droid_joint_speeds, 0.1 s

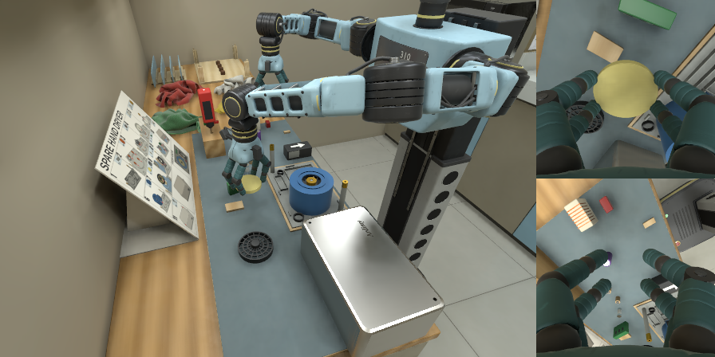R joints 84 80 -73 126 -84 100 77, 375 -306 1042, -1 0 -100, -86 51 1, 34, tips 19 -25 130, 19 25 131, -19 25 131, -19 -25 131. L joints 102 15 -113 70 -73 75 -100, 555 68 964, 2 0 -100, -87 -49 -2, 55, tips 19 35 131, 19 -35 131, -19 -36 131, -19 36 131. Torso joints 722. Base. Camera 655 659 1440, -20 -76 -62, -96 28 -3

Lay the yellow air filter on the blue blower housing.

[0.00, 0.00, 0.00, -0.01, 0.00, 0.00, -0.01, 0.69, 0.000, 0.000, 0.000, 0.000, 0.000, 0.000, 0.000, 0.000, 0.000, 0.000, 0.000, 0.000, 0.36, 0.57, -0.03, 1.24, -0.12, -0.07, 0.62, 0.64, 0.000, 0.000, 0.000, 0.000, 0.000, 0.000, 0.000, 0.000, 0.000, 0.000, 0.000, 0.000, 0.000, 0.000, 0.000, 0.00]
